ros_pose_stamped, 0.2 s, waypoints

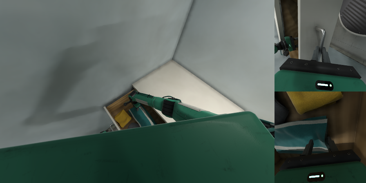R 520 -54 651, -12 -7 -99, 86 48 -14, 50. L 299 158 716, 36 -66 -66, -34 57 -75, 12. Base. Camera 122 -8 1609, 52 -8 -85, -14 -99 0
right_pose: {position: {x: 0.5204, y: -0.0538, z: 0.6511}, orientation: {x: -0.504, y: -0.861, z: 0.060, w: 0.036}}
right_gripper: {position: 0.0503}
left_pose: {position: {x: 0.2988, y: 0.1580, z: 0.7164}, orientation: {x: -0.235, y: 0.881, z: -0.398, w: 0.099}}
left_gripper: {position: 0.0118}
base: {forward: 0.0000, left: 0.0000, turn_left: 0.000}

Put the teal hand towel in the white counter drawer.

right_pose: {position: {x: 0.5216, y: -0.0526, z: 0.6576}, orientation: {x: -0.504, y: -0.861, z: 0.060, w: 0.036}}
right_gripper: {position: 0.0583}
left_pose: {position: {x: 0.2990, y: 0.1588, z: 0.7165}, orientation: {x: -0.236, y: 0.881, z: -0.398, w: 0.100}}
left_gripper: {position: 0.0058}
base: {forward: 0.0001, left: -0.0001, turn_left: 0.000}
